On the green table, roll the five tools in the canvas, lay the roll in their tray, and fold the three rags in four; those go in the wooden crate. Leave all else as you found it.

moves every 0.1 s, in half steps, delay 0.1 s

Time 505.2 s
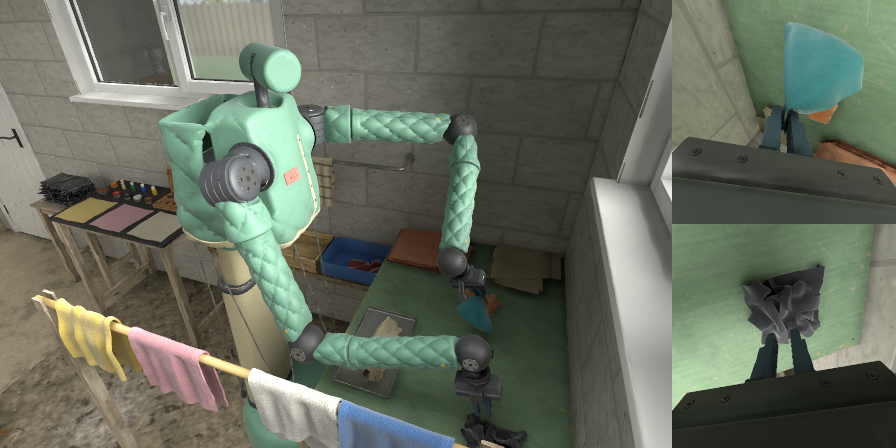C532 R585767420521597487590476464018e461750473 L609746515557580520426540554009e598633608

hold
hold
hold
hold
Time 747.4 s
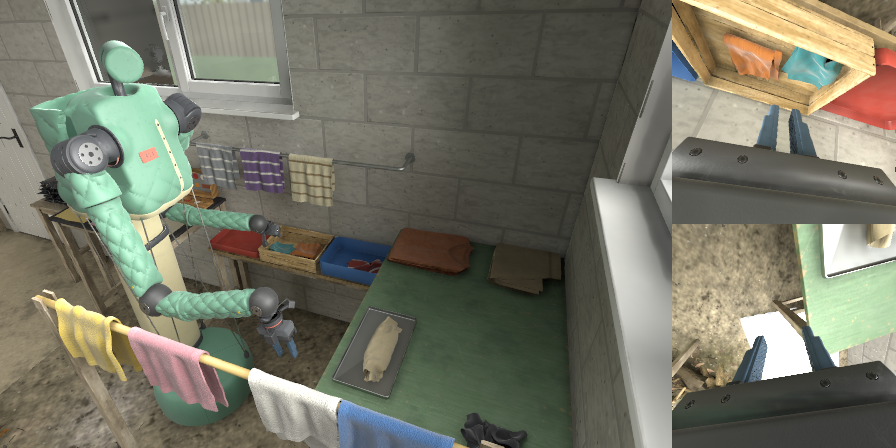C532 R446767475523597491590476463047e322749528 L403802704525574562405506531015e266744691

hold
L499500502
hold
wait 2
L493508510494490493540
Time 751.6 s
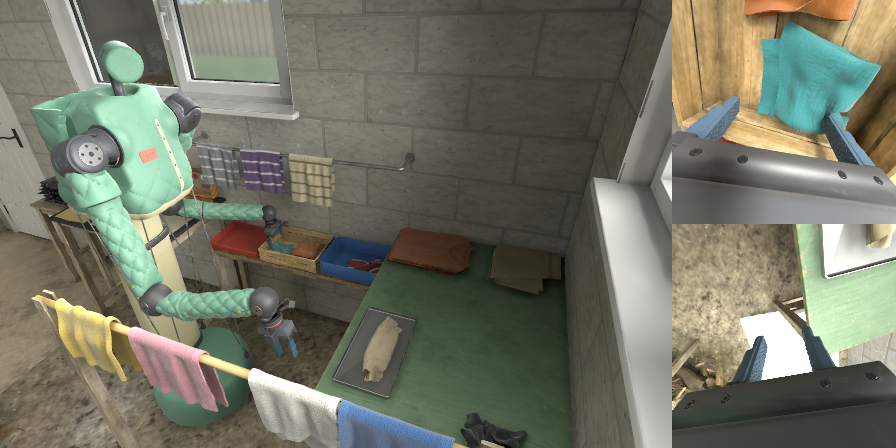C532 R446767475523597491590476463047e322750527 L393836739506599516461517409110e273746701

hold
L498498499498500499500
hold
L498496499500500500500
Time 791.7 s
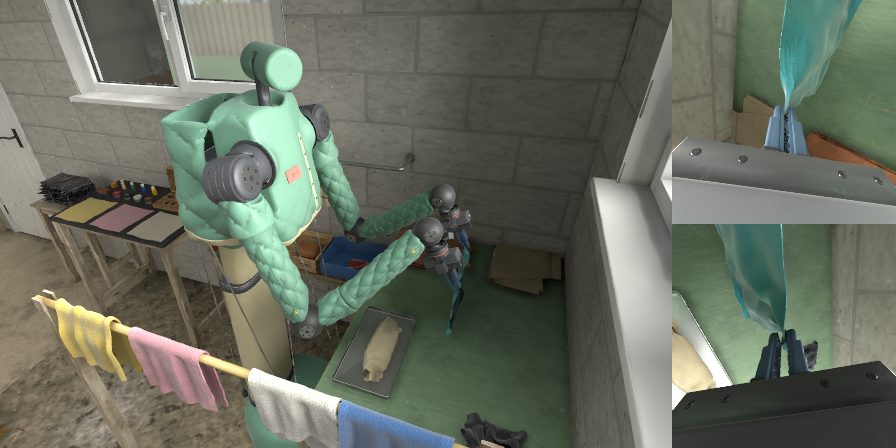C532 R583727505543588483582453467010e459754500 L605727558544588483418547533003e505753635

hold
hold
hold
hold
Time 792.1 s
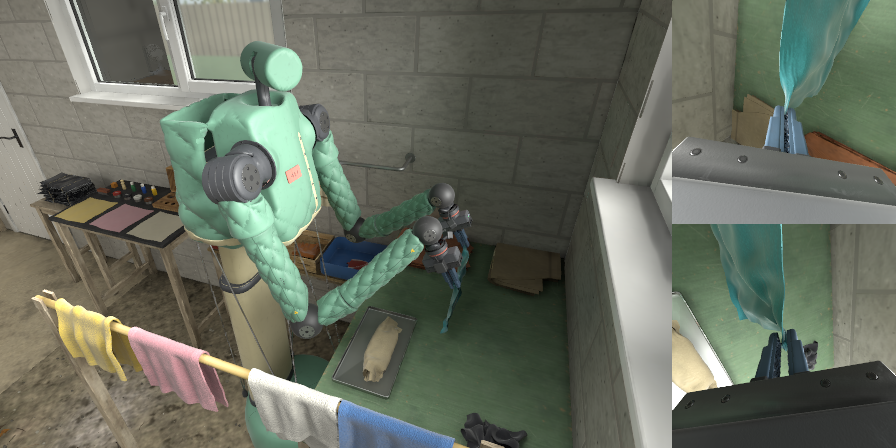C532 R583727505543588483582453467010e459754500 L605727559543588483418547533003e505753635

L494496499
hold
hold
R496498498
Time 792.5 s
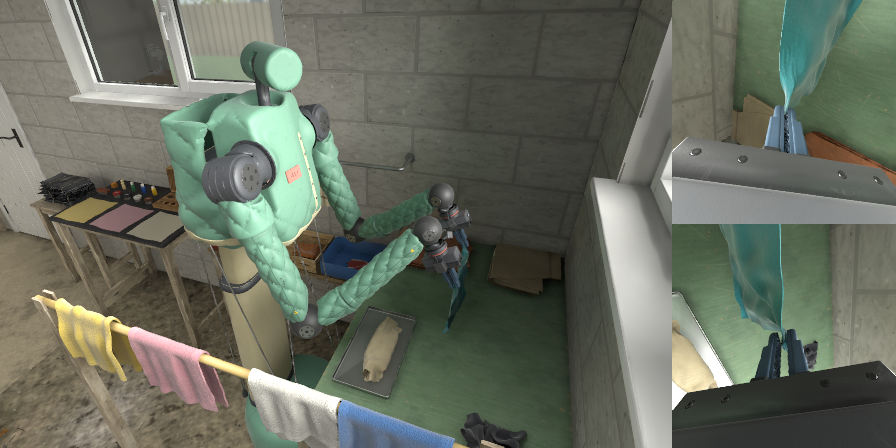C532 R583727505544588483582453467010e459754500 L604727559544588483418547533003e505753636

hold
hold
hold
L496496498
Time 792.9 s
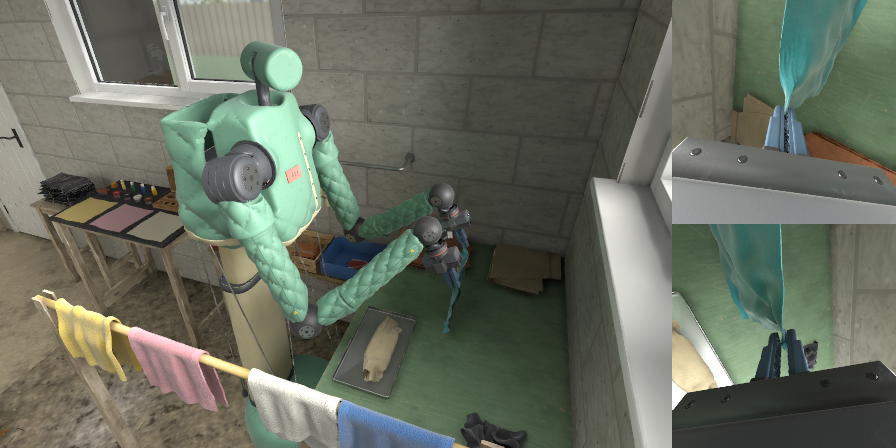C532 R583727505543588483582453467010e459754500 L604727559544588483418547533003e505753636

hold
R490500502 L489500500
R480506507 L481506505499500502500
R475512509501500503500 L475512509501500503500
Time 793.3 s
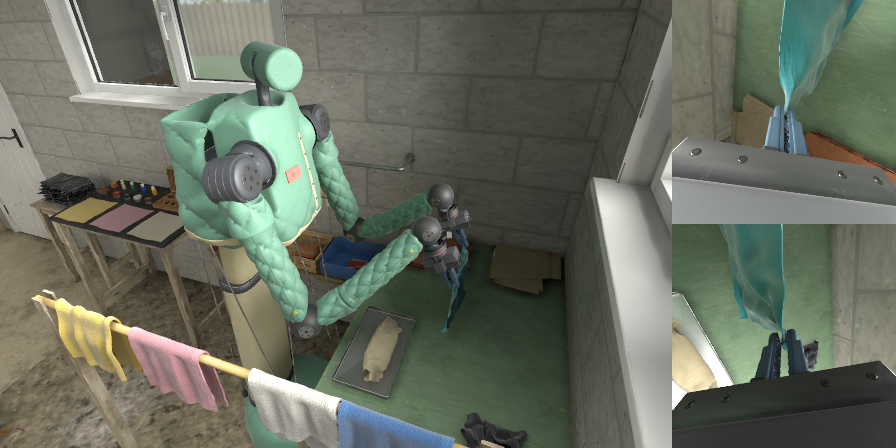C532 R581728505544588483582453467010e457755501 L603728559543589483418546533003e503754636

R475514509 L473512508501500503500
R480512507501500503500 L478512506501500503500
R484514502501500503500 L485514504501500503500
R491516501501500503500 L491516501501500503500e491502496
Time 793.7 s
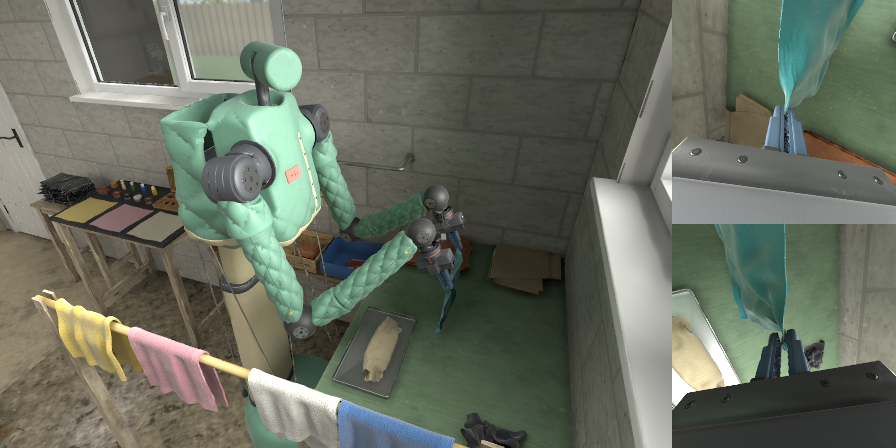C532 R577731507542589483583455467010e454756501 L599731561541589483417545533003e500754638

R494518499501500503500 L496516498e492502494
R496516498 L496516498502500501500
R496518498 L497516501502500501500
R498518499501500503500 L496516500
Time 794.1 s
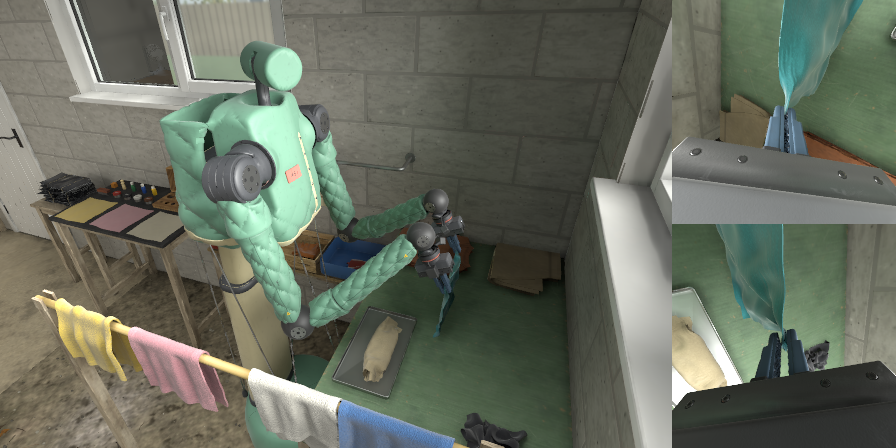C532 R577735507540590484584456467010e452756501 L598735561540590484416543534003e498755639

R498518499 L496518498499500502500
R499516497e501500507 L499518497501500503500
R502516496502500501500 L503518497501500503500
R506516496501500503500 L507516494501500503500
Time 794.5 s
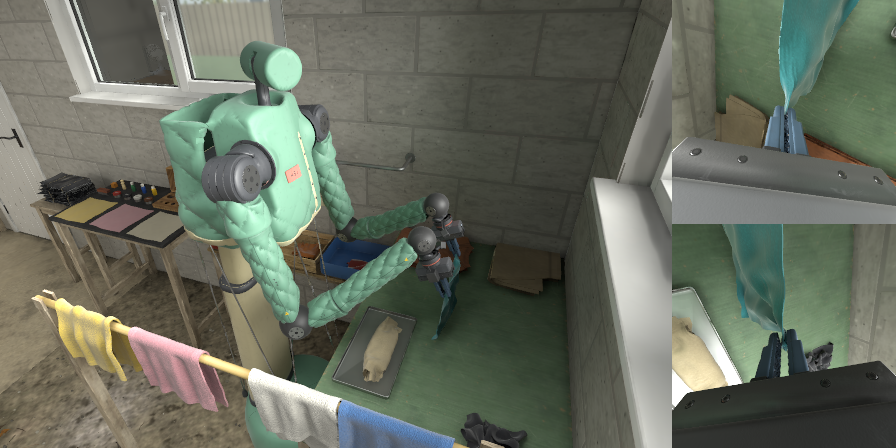C532 R577739507539591484584458466010e450757502 L599739561539591485416542534003e496755640

R511518494501500503500 L511516494501500503500
R517518492501500503500 L515516491501500503500
R517516490501500503500 L517516490501500503500
R519516491501500503500 L519514491501500503500
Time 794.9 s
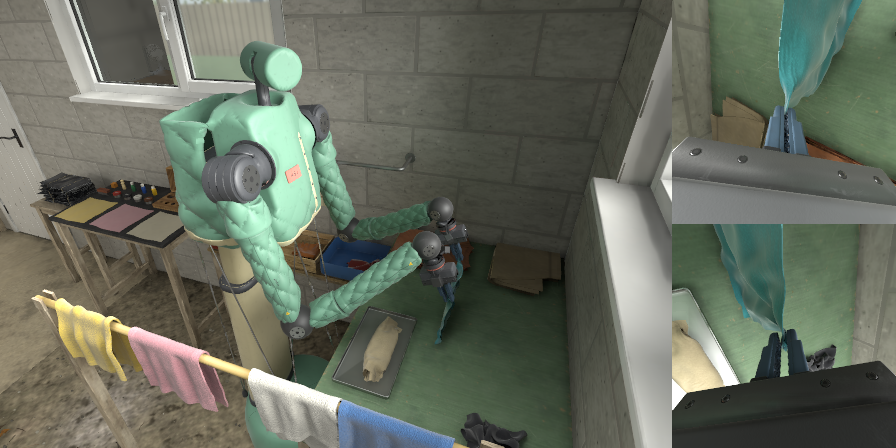C532 R581744505537592485585461466010e452756502 L602744559536592485415539534003e498755638

R517514490501500503500 L519514491501500503500e519498482
R517514492503500503500 L517514492501500503500e515498480
R514514493 L514514493503500503500
R514514493501500503500 L514512493
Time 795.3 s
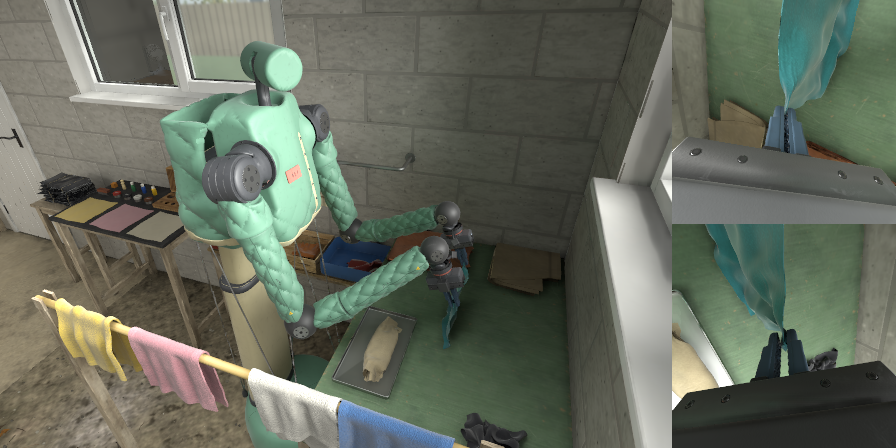C532 R585748504534593487586463465010e455755501 L606747558534593486414537535003e501754636

R514514493501500503500 L514514493501500503500
R515512491501500503500 L514514493501500503500
R515512491501500503500 L515514491501500503500
R515512491501500503500 L515512491501500503500
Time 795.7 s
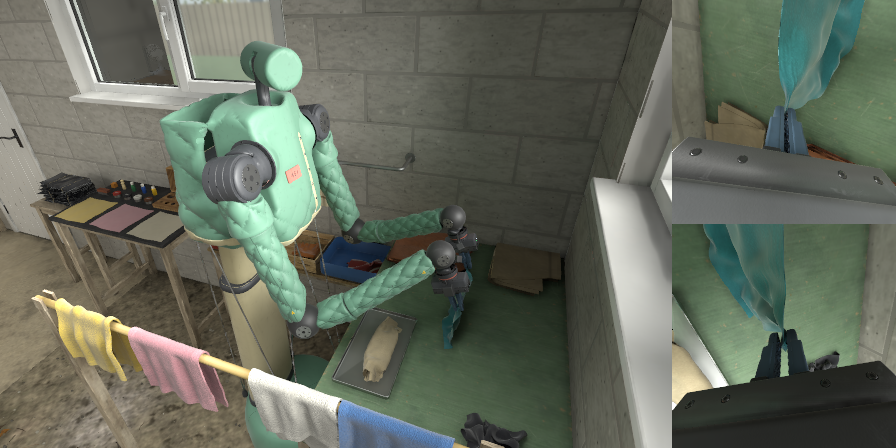C532 R588751502532594487587465465010e457755501 L610751556532594487413535535003e503754634

R514514493501500503500 L515512491501500503500
R514514493501500503500 L514512493501500503500
R514514493501500503500 L514512493501500503500
R515512491501500503500 L514512493501500503500
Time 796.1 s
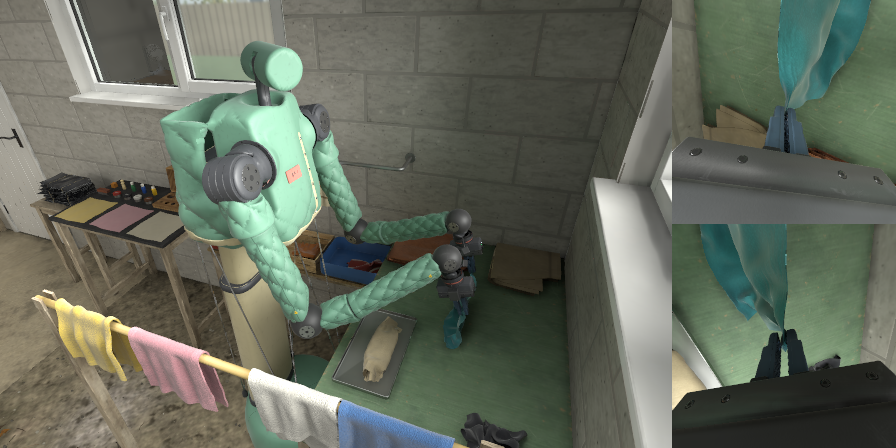C532 R592754501530595488588467465010e459754500 L613754555530595488412532535003e505753633

R515512491501500503500 L515512491501500503500
R515512491501500503500 L515512491501500503500
R515512491501500503500 L515512491501500503500
R511508494 L511508494501500503500
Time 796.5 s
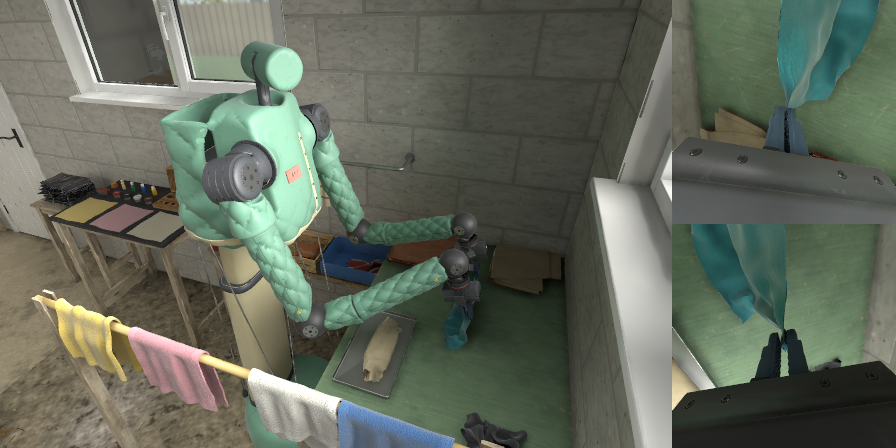C532 R595757500528595488589470465010e463753500 L617757553528595489412530536003e508752631

R503502497502500501500e514496508
Re509496508
Le503500488
hold
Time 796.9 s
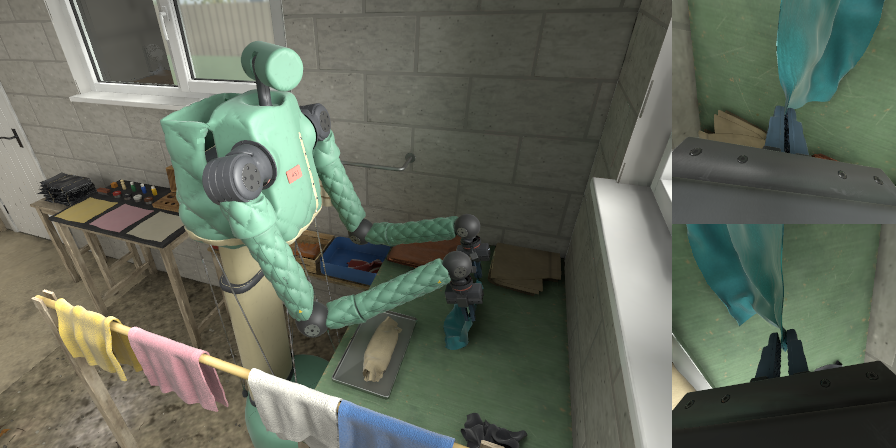C532 R596758499527596489589471464010e464752500 L618758553527596489411529536003e509752630

hold
hold
L498498499
L498498499
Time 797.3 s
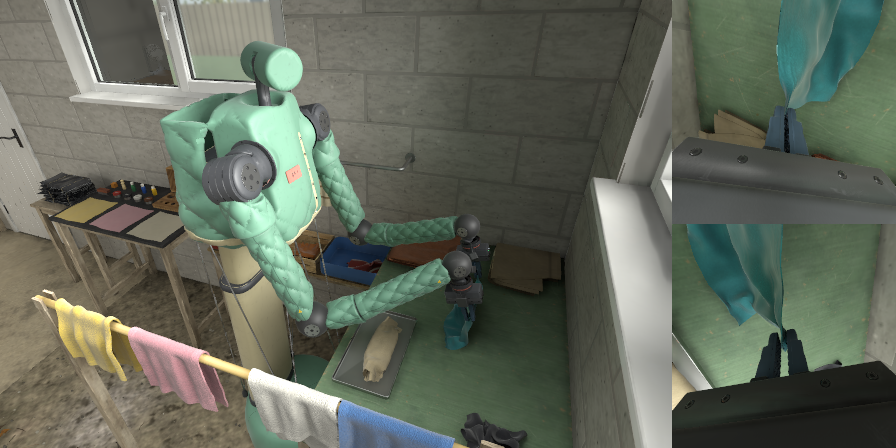C532 R596758499527596489589471464010e464753500 L618758553527596489411529536003e509752629

L498498499
L498498499
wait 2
R506504496 L506502496502500501500
R512510492501500503500 L512510492501500503500
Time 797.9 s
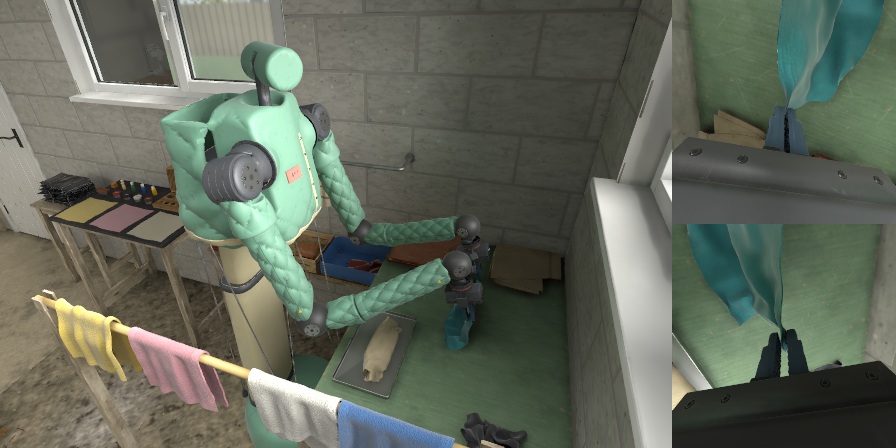C532 R597759499527596489589471465010e464752500 L619759553527596489411529536003e510752629

R517514492 L517512492501500503500
R517514492501500503500 L517514492501500503500
R517514492501500503500 L517512492501500503500
R515512491501500503500 L515510491501500503500
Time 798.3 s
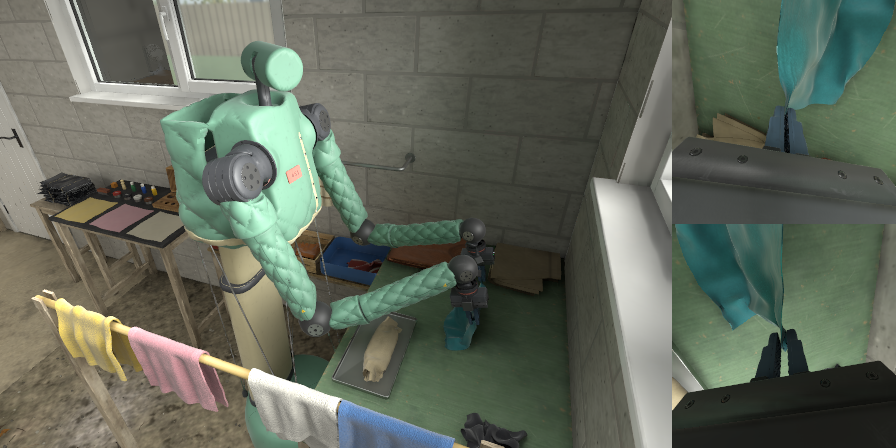C532 R601762497525596490589473464010e468751500 L623762551525596490411527536003e513751627

R515510491501500503500 L515510491501500503500
R515510491501500503500 L515512491501500503500
R517510492501500503500 L517512492501500503500
R517514492501500503500 L518512493501500503500
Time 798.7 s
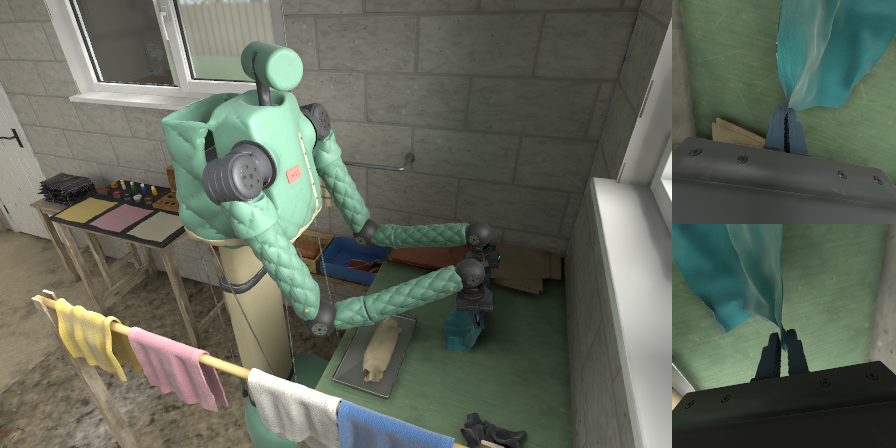C532 R605765496522597491590476464010e471750499 L627765550522597491410524536003e516750625

R517512492501500503500 L517510492503500503500
R517512492503500503500 L517512492
R517510492 L517510490501498503500
R517512490501500503500 L517512490501498503500
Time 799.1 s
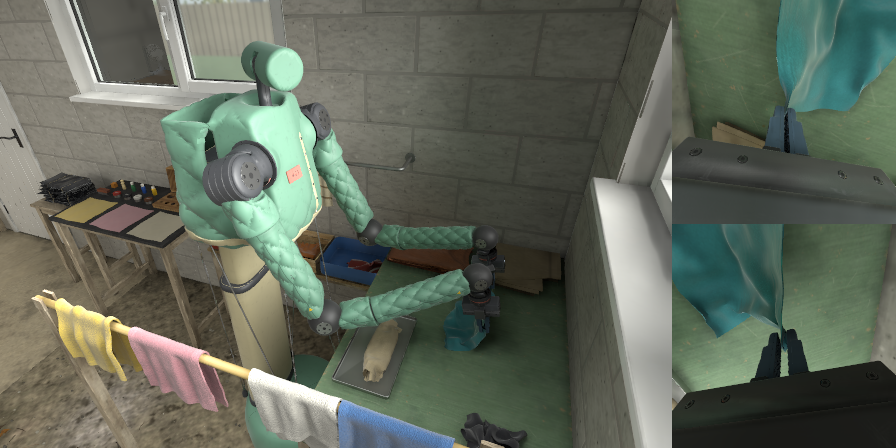C532 R608768494520598492591478464010e474748498 L630768548521598492410522537003e519749623

R520512489 L517510490501500503500
R523512488 L520514489e524488475
R524514489502500501500 L524514489e525488472
R524516489 L527514488502500501500
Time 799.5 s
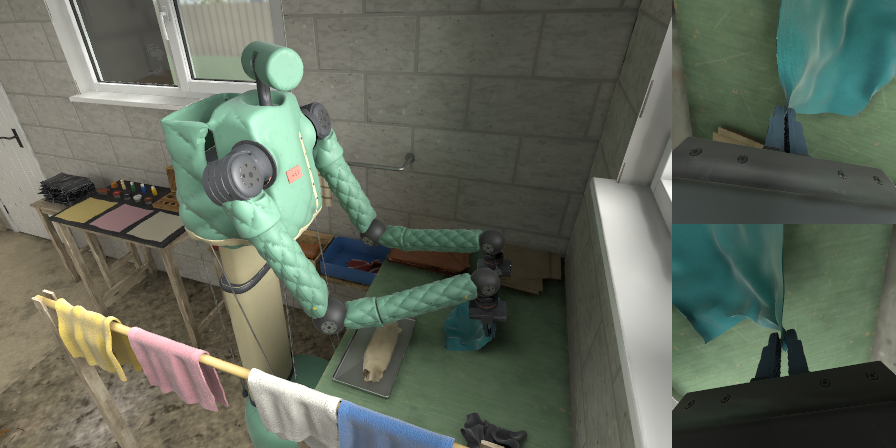C532 R614772492519598492591480464010e480746497 L636772546519598492409520536003e523747619

R525516487501500503500 L526514490501500503500
R525514487 L524512489
R522510490 L522510490
R517508492500500500500 L517510490502500501500
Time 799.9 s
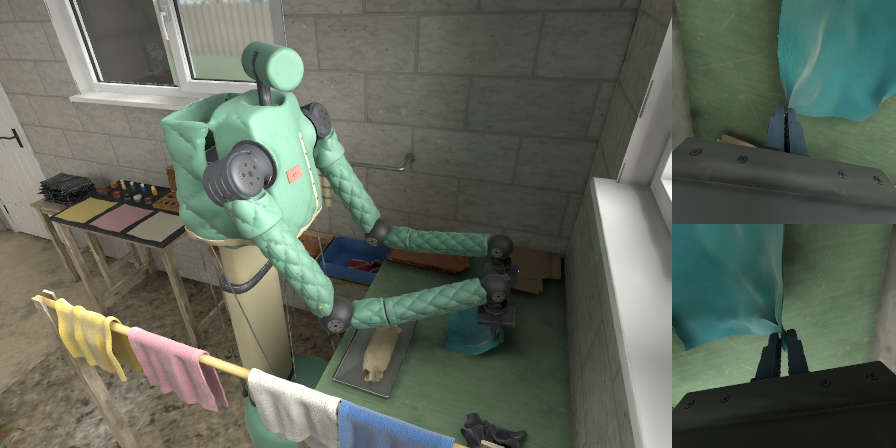C532 R619776490517598493591481464010e484743496 L641775544517598493409519536003e526745616

R511506494502500501500 L511506494
R507502494 L508500497
R501498498501500503500 L500498500501500503500
R495492502 L494494499
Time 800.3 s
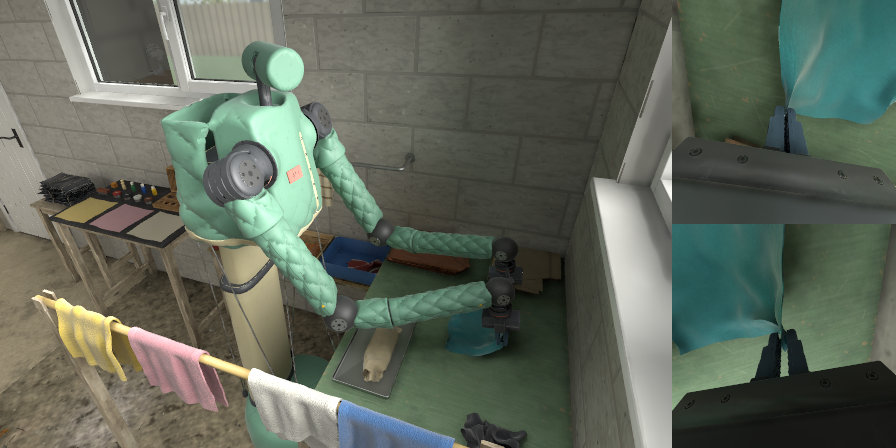C532 R622777489517598494591482463010e487742495 L644777543517598494409518537003e529744615

R488488503 L486488503501500503500
R481484505501500503500 L481484505
R475482507e502500510 L476480509501500503500
R472478510501500503500 L472478510
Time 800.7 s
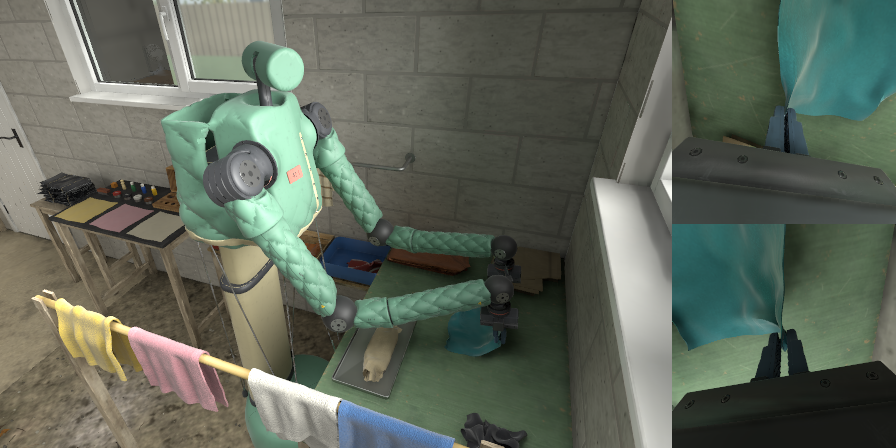C532 R619775490515599494592484463010e486742495 L641775544515599494408516537003e529744615

R466476514 L467474512501500503500
R464474513501500503500 L465474511501500503500
R475482507 L475482509
hold
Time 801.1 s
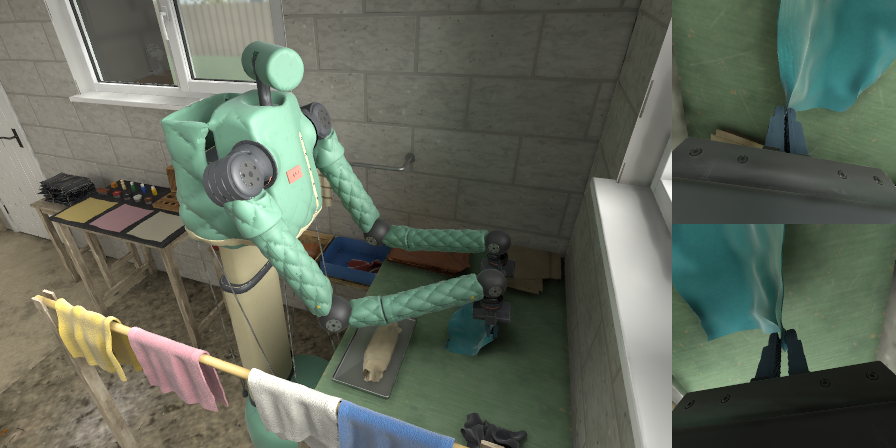C532 R613771492513599495592486463010e482744498 L635771546513599495408514537003e526746618

R496498498 L498496499
R498498499
hold
hold
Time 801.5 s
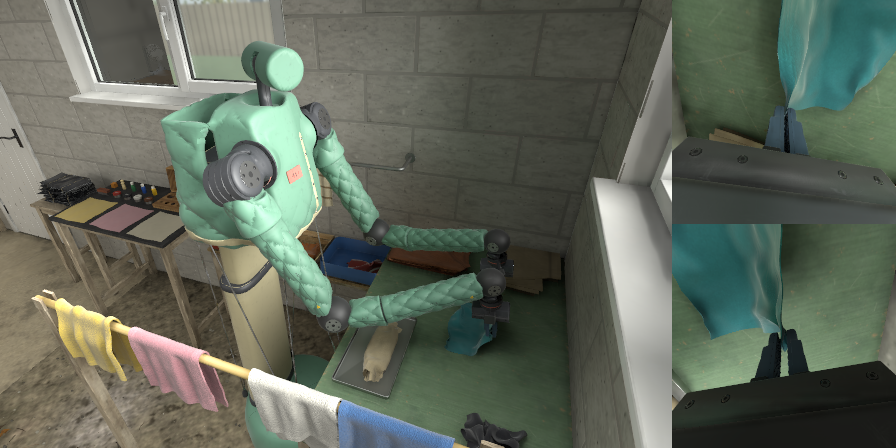C532 R613771492513599495592486463010e482745498 L635771546513599495408514537003e525746619

L496494500
L496492498
L496494498
hold
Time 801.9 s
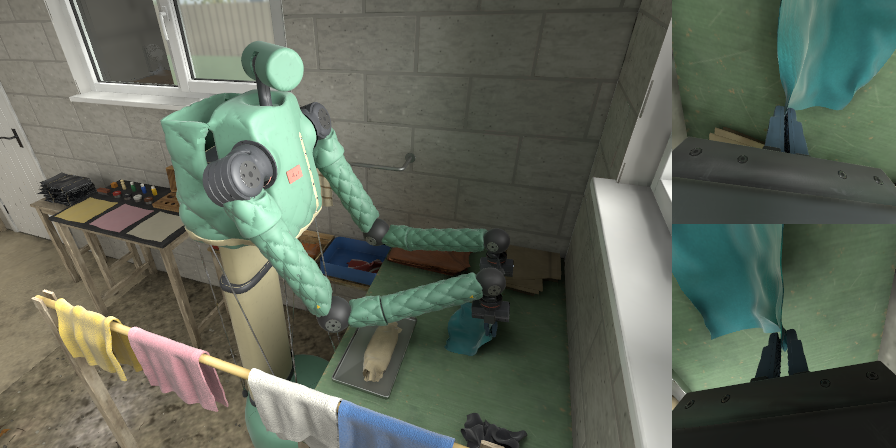C532 R613770493513599495592486463010e482745498 L635770546513599495408514537003e525746619

hold
hold
R506502496 L506502496
R515506491 L515506491
R520508489 L520508489
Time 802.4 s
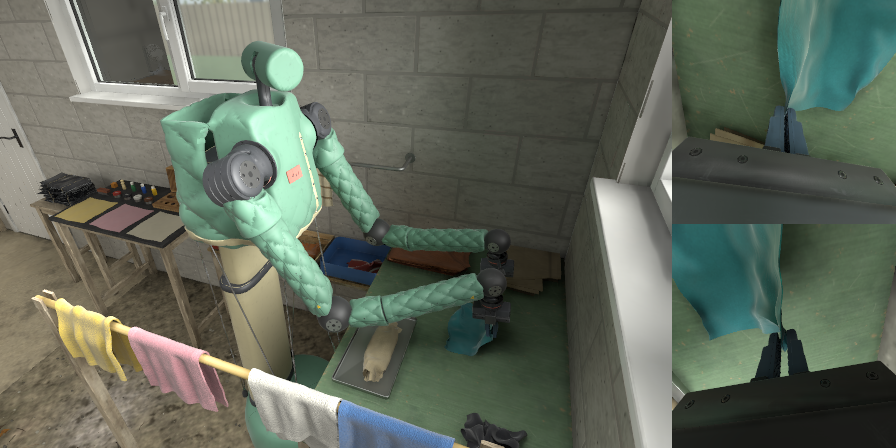C532 R614771492513599495592486463010e483744497 L636771546513599495408514537003e527745618

R522508490 L519508491e522488475
R521508492 L519508491
R519506491 L519506491
R517506490 L519504491
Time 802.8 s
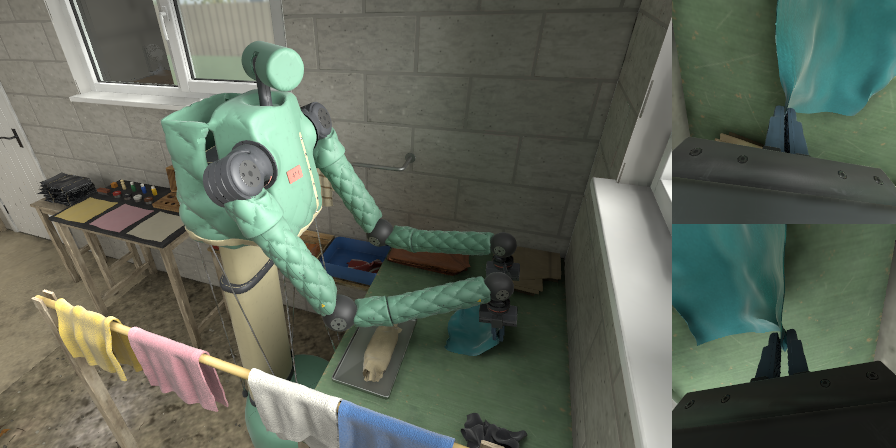C532 R619774490513599495592486463010e486742496 L640773544513599495408514537003e528744615

R519504491 L519506491
R519506491 L520506489
R520506489 L520506489
R520506489 L519504491
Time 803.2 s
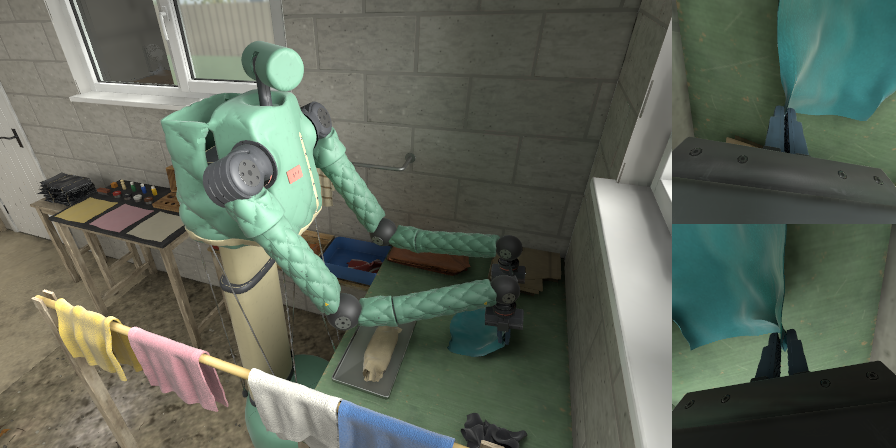C532 R623776488513599495592486463010e490740495 L645775542513599495408514537003e532742613

R520504489499500497500 L519504491499500497500
R519504491 L519504491
R519504491499500497500 L519504491499500497500
R519502491500500496500 L519502491
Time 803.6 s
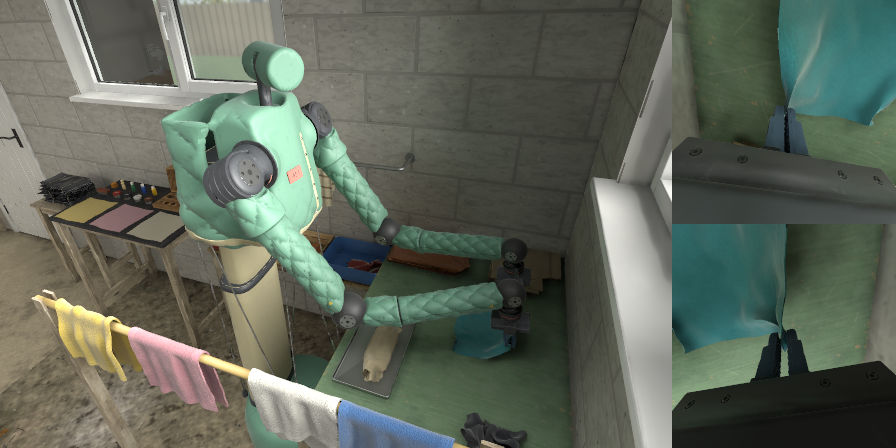C532 R628777486513599494592485463010e493737494 L650777540514599494408515537003e535740611

R519504491 L519502491499500497500
R520504489 L520502489
R519502491499500497500 L519502491
R517502490 L519500491499500497500
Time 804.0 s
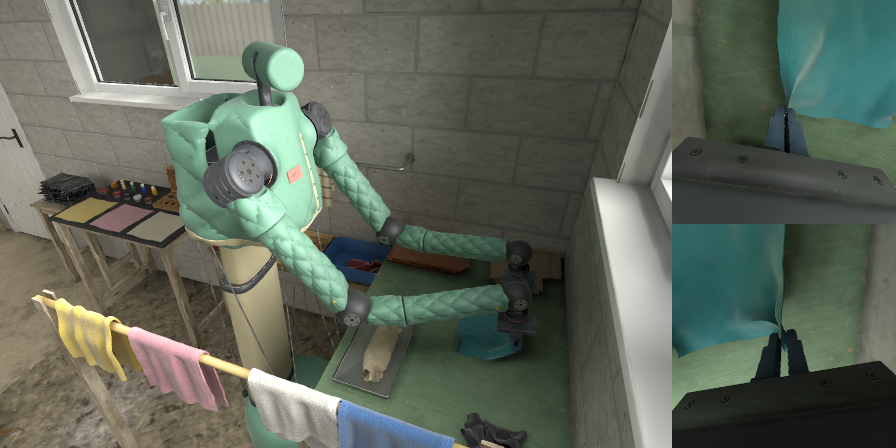C532 R633779484515599494592484463010e497735493 L654778538515599494408516537003e538738609

R519500491499500497500 L519502491
R520498489 L519500491499500497500
R519500491499500497500 L519498491
R520500489 L519498491499500497500
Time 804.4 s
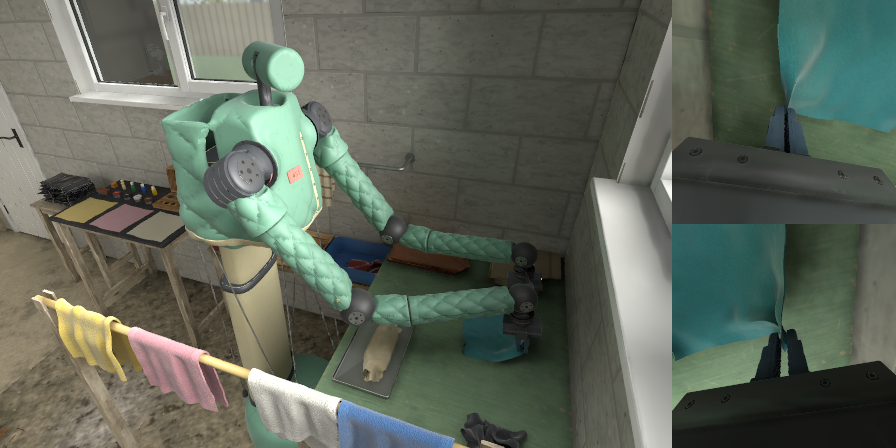C532 R638780482516598493591482464010e501732492 L659779536516598493409518537003e542735606

R519498491499500497500 L519498491
R519498491 L519498491499500497500
R517498490499500497500 L520498489
R520496489 L519498491501500498500
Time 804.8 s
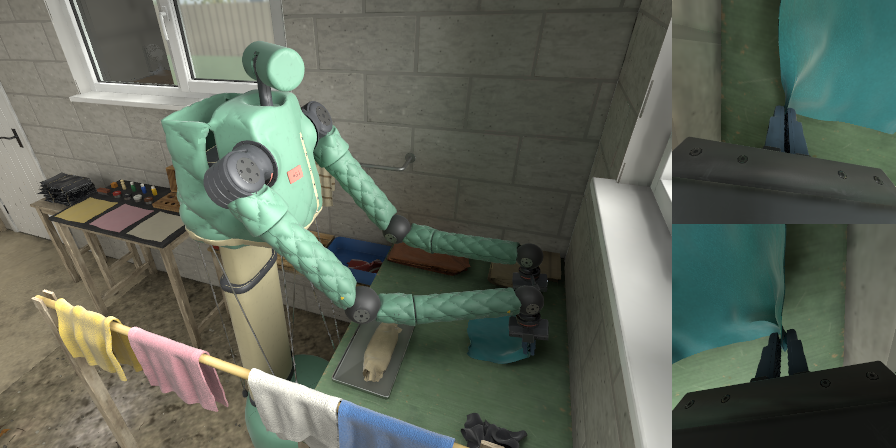C532 R642780481517598493591481464010e504729492 L664780535518598492409519537003e544733605

R519498491499500497500 L519496491501500498500
R519498491 L519496491499500497500
R517496492499500497500 L517496490499500497500
R509494493 L509496493
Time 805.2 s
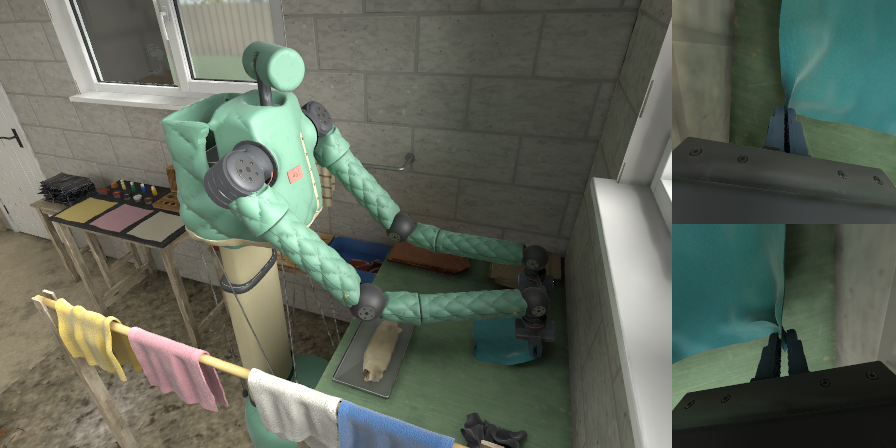C532 R647780479519598492591479464010e509725490 L669780533519598492409520537003e548730602

hold
R496496498
hold
hold
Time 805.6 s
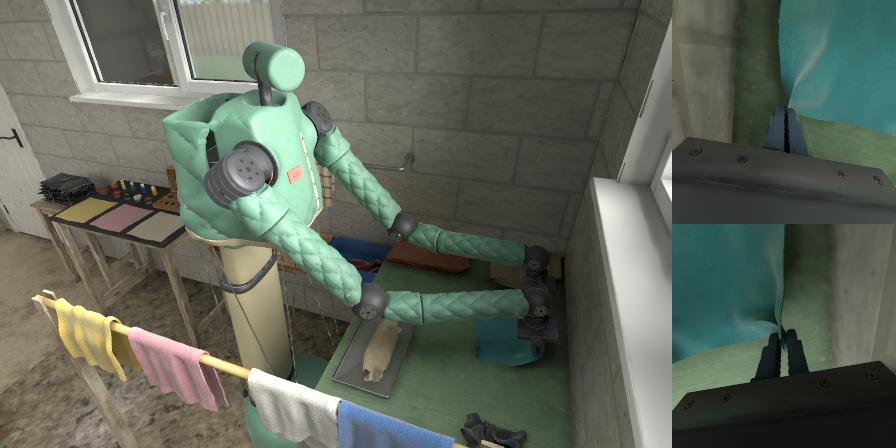C532 R647780478519598492591479464010e509725490 L669780532519598492409521537003e548730601

hold
L498498499
hold
L498496499
hold
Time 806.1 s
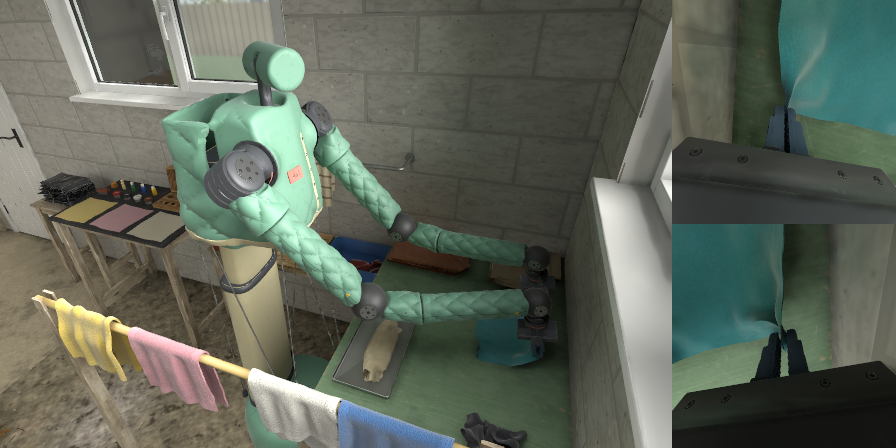C532 R648780478519598492591479464010e509725490 L669780532519598492409521537003e548730601

hold
R490490502502500501500 L490490502
R482484505 L482482505501500503500e503496488
R478480506501500503500 L477480508
R478478506500500504500 L476480505503500503500
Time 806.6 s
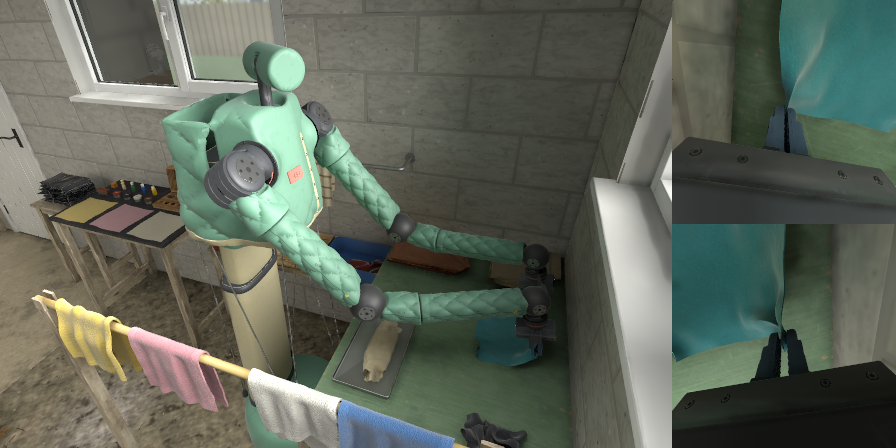C532 R645778480518598493591480464010e507727491 L667778533518598492409520537003e547731602

R478478506e509492508 L477482508503498503500
R477482508503500503500 L480480507
R476486509503500503500 L479484508500500504500
R477484508 L477484508
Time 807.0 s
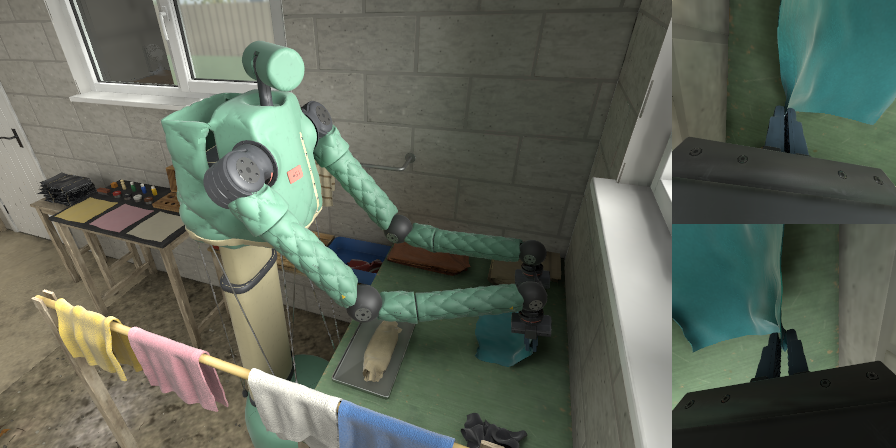C532 R641775481516599494591483463010e505728492 L663775535516598494409518536003e545732603

R477486508501500503500 L477486508501500503500
R478486506 L475486507
R477486508 L477486508502500501500
R475488507 L477486508
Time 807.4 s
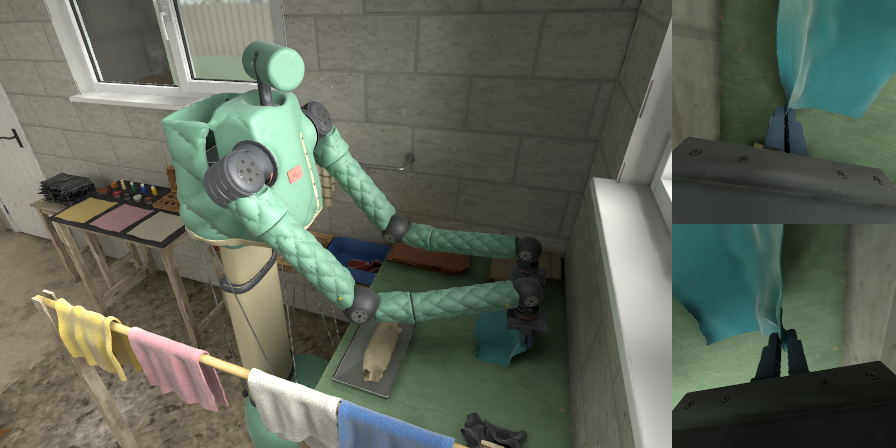C532 R637773483515599494592484463010e502731493 L658773537515599494408516537003e542735606

R475488507 L476488509
R475488507 L475488509499500502500
R475490507501500503500 L475488509
R477490508 L475488507
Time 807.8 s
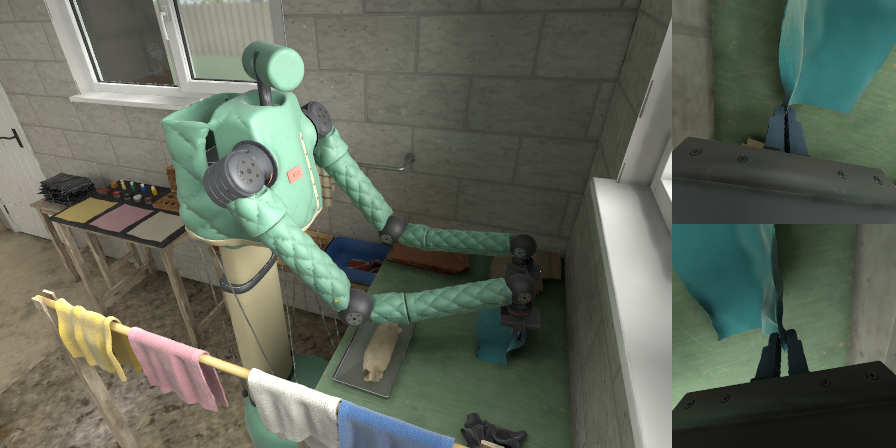C532 R633771484514599494592484463010e499734493 L654771538514599494408515537003e540736608

R475490509 L475490507502500501500
R475490509 L475490509
R473492508 L475490509
R475492509 L475492507
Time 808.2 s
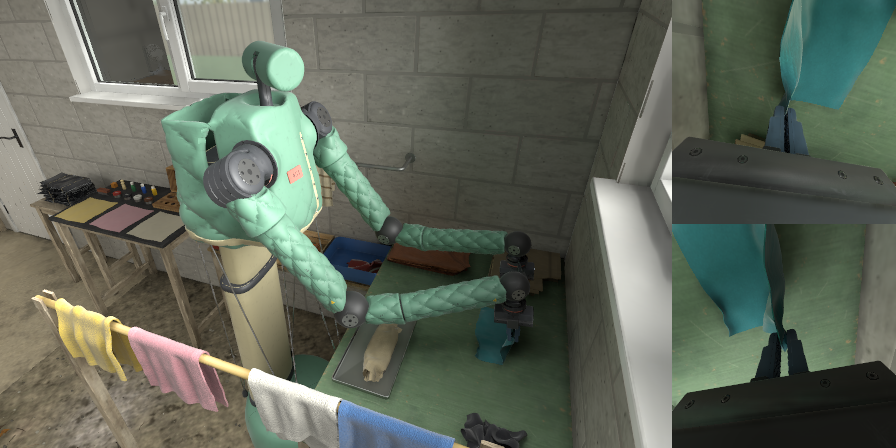C532 R628770486514599495592485463010e495736494 L650769540514599495408515537003e537739610

R482494505 L483494504
L491496501
L498496499501500503500
L498498499
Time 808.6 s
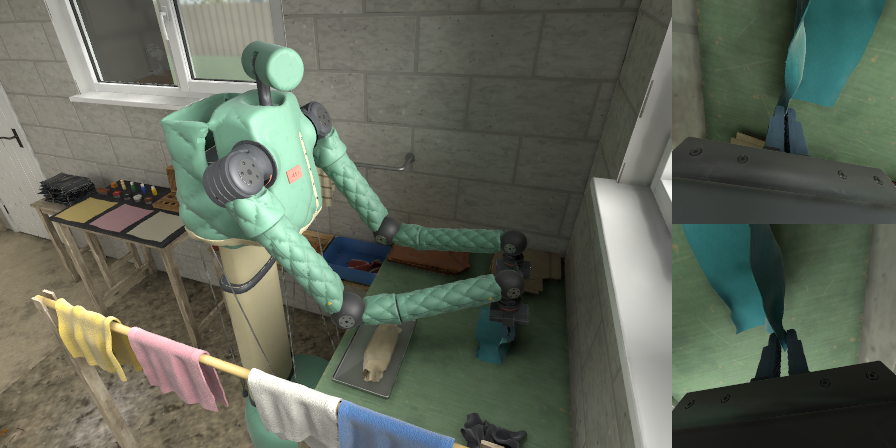C532 R625769487513599495592486463010e493738494 L647769541513599495408514537003e535740612

L498496499500500500500
hold
hold
R488500502499500497500 L489500504499500497500
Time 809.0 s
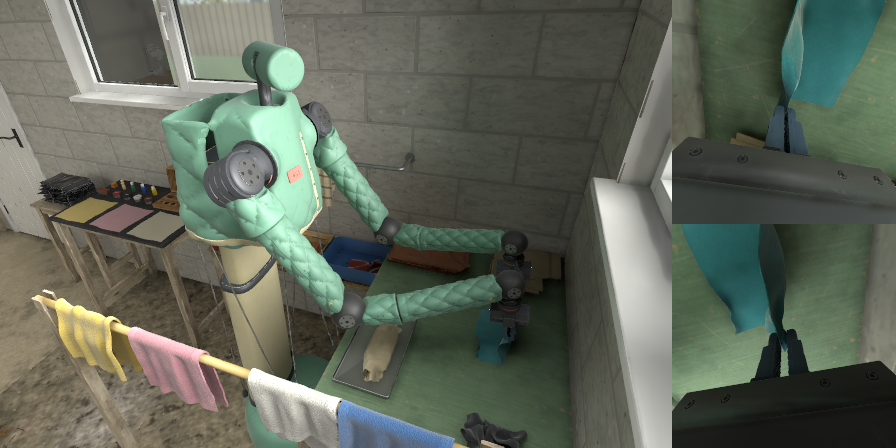C532 R626769487513599495592486463010e493738494 L647769541513599495408514537003e535740612

R481506503496500494500 L482504507497500492500
R474510504498500490500 L477508512496500489500e475516509
R477506503498500490500 L480506511496500489500
R477508503498500490500 L481508509497500492500
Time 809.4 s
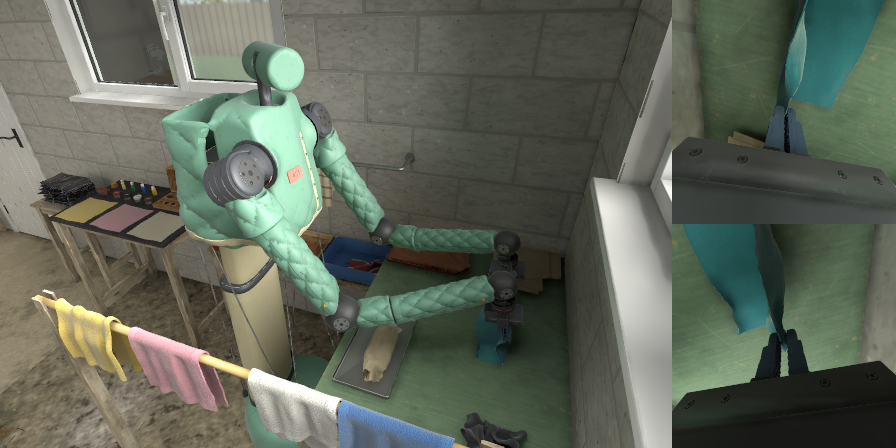C532 R621771488519598493591480464010e486742495 L644771543519598492409520536003e529744615

R481508505495500491500 L481510509497500492500
R481512505495500491500 L482510507498500490500
R481510505497500492500 L482510507498500490500
R479510504498502490500 L482510505498500490500
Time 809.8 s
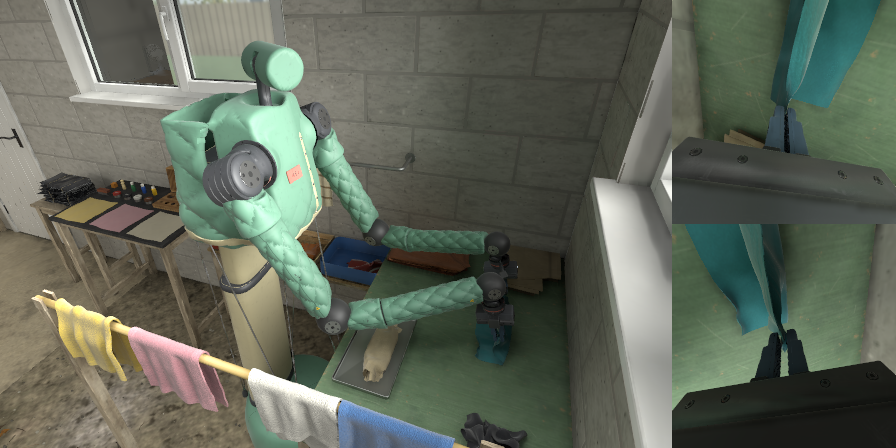C532 R618773489524597490590474464010e481745495 L641773545524597490410526536003e525746618

R481510505496500489500 L480510507495500491500
R482510505496500489500 L481510505495500491500
R482510505498500490500e481510509 L482510505497500492500
R482512505497500492500 L482512505498500490500
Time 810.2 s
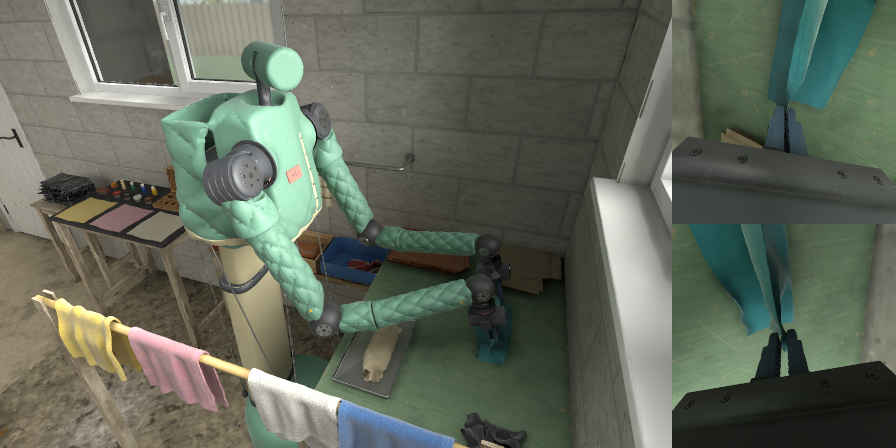C532 R614776491531594488587466465010e473749496 L637776547531594487412533535003e517749623

R482514505497500492500 L482512505496500489500
R482514505496500489500 L481514505496500489500
R481514505496500489500 L483512504498500490500
R483514504496500489500 L483514504498500490500
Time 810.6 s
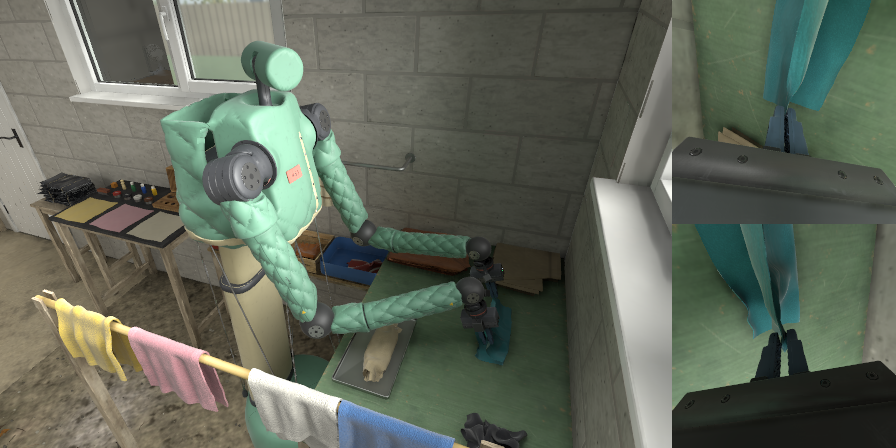C532 R612779492537592485585461466010e468751497 L634779548536592485415539534003e512751626

R486514503498500490500 L485514504495500491500
R485518504498500490500 L485518504496500489500
R487518505496500489500 L487516505497500488500
R485520504494500489500 L485520504495500487500
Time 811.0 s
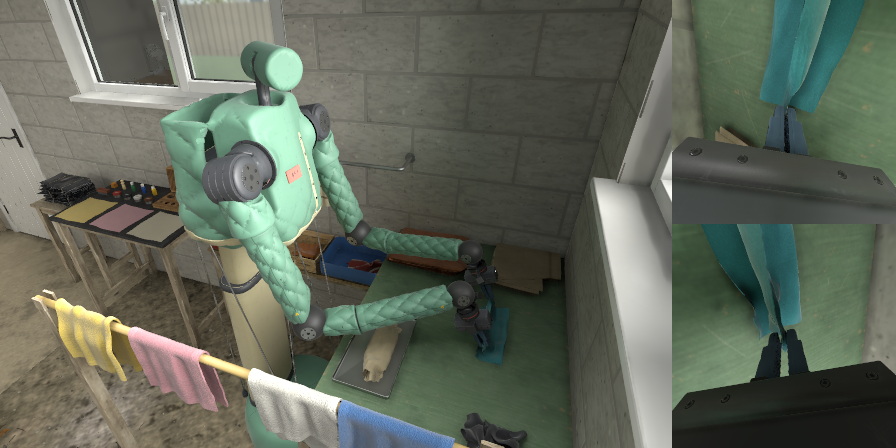C532 R609784493543588483582453467010e459754498 L631783549544588483418547533003e505754631

R486520503495500487500 L487520505495500487500
R488522502495500487500 L488522503495500487500e473508502
R490522502497500488500 L490520502497500488500
R493522501496500489500 L491522501496500489500
